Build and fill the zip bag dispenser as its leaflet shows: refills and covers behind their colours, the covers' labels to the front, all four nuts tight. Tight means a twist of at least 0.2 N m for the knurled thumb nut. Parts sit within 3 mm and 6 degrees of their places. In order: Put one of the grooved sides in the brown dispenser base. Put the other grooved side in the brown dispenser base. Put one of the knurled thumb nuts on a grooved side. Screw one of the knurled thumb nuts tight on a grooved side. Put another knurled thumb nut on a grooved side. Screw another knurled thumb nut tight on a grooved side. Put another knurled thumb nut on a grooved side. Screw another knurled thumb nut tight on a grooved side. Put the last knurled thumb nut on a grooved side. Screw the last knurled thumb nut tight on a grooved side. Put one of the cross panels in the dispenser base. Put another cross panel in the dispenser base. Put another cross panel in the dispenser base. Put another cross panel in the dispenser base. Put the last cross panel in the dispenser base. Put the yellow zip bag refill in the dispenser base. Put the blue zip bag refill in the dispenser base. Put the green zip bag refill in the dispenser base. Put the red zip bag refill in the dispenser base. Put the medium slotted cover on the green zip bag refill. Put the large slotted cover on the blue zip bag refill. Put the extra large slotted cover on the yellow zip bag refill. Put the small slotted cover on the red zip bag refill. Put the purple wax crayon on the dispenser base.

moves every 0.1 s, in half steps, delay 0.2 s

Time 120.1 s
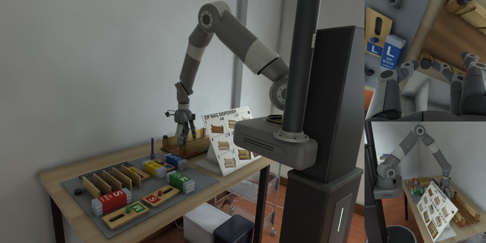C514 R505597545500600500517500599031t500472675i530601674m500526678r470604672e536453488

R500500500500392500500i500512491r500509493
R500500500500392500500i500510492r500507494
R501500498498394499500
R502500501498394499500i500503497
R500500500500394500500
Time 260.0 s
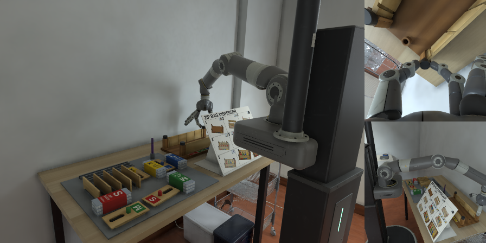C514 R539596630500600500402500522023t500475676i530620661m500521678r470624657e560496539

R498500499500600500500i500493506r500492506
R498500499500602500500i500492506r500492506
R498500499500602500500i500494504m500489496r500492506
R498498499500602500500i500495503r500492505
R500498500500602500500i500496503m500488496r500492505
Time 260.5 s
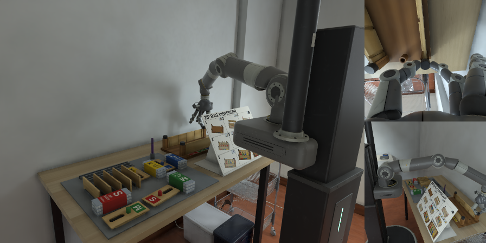C514 R539597630500600500459501591021t500477676i530611668m500521678r470612667e556498538

R500500500500602500500i500494503r500492505
R498500499500602500500i500496502r500492505
R498498499501602498500i500500499r500494503
R498498499501602498500e479510491
R501500498502602501500
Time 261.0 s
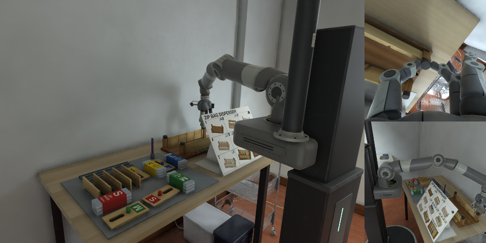C514 R539597630501600499554500584021t500477676i530600675m500522678r470600674e552501536

R503500500502602501500r500497501
R501500498500602500500
R501500498500602500500t500507497r500497501
R501498498500602500500
R501498498500602500500
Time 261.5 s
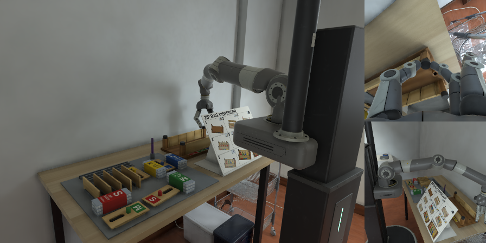C514 R539597631500600500600500502021t500477676i530601674m500522678r470596676e548503535

R500500497500602500500e484518495
R500500497500602500500
R500500497500602500500
R497498497500602500500
R497498497500602500500
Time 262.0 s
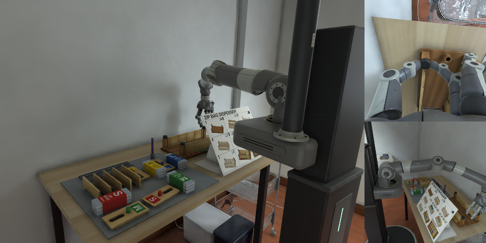C514 R540597630500600500557500418021t500476676i530601674m500521678r470595676e545508534

R497500497500602500500
R497498497500588500500
R497498497500568500500
R501500498500542500500
R504500498500516500500
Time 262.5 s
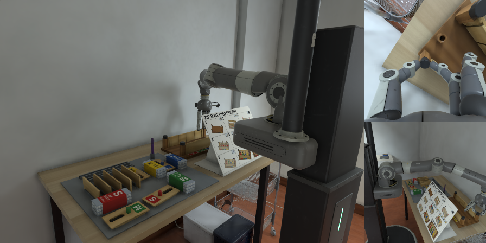C514 R539597630500600500475500403021t500475676i530601674m500520677r470595676e543511533

R506500499
hold
Ri500506497m500491497
Rt500504499i500503498m500496499
R504498498500498500500t500499500i500499501m500500501
R504492498497474500500t500498500i500496503m500501500
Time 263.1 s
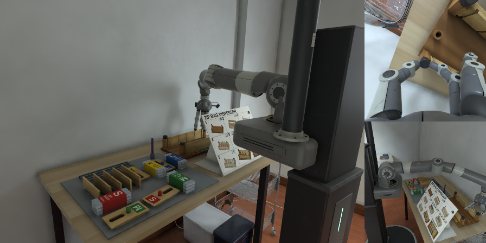C514 R539597630500600500468500405022t500475676i530604673m500520678r470595676e543511533

R503486500492438501500t500497500i500495503m500502500
R504486501493414499500i500499501m500503499e529506521
R503492503496402499500i500506496m500504500r500507497
R497496500498398499500i500517489r500518490
R497496500500398500500i500512492r500520489
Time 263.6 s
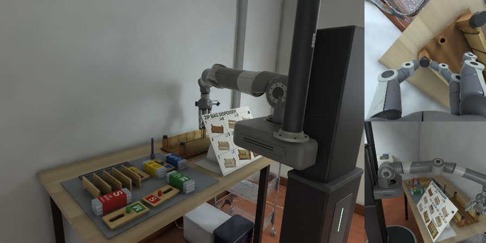C514 R540594630501600496518496402028t500472676i530600675m500523678r470595676e548511536

R500500500499422502500i500513490r500516489
R500500500499460502500i500509492m500501500r500512490
R500500500500486500500i500510492r500509493
hold
Ri500509493r500503498
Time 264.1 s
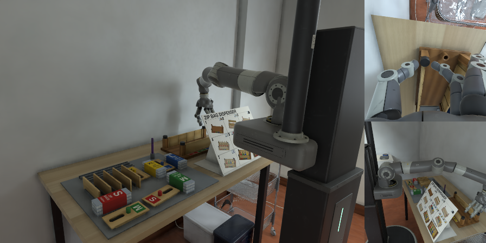C514 R540594630503600497576495435030t500472676i530615665m500525678r470620661e549509536

Rr500501499
hold
hold
R503500500i500501499r500502498
Rr500503497
